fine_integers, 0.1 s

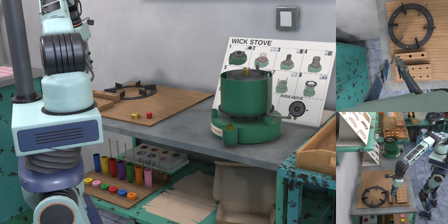R 165 718 1018, 17 18 -97, 71 -70 0, 25. Base. Camera -43 -1182 1408, 27 91 -31, 95 -30 -5
16480,71818,101806,-27902,-11671,-3443,2523,0,0,0

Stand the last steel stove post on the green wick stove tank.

16503,71821,101882,-27899,-11667,-3443,27,-6,4,0
